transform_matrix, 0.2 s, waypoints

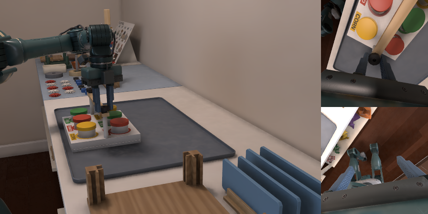R 269 -175 296, -1 0 -100, 0 -100 0, 110. L 402 257 131, 0 0 -100, 63 78 0, 30. Base. Camera 860 -733 448, -26 92 -29, 96 27 -2
right matrix: 1.000 -0.001 -0.006 0.269 -0.001 -1.000 0.002 -0.175 -0.006 -0.002 -1.000 0.296; gripper: 0.110
left matrix: -0.780 0.626 -0.004 0.402 0.626 0.780 0.000 0.257 0.003 -0.002 -1.000 0.131; gripper: 0.030
base: 0.000 0.000 0.000

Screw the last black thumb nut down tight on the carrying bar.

left matrix: -0.780 0.625 -0.004 0.402 0.625 0.780 0.000 0.257 0.003 -0.003 -1.000 0.131; gripper: 0.037
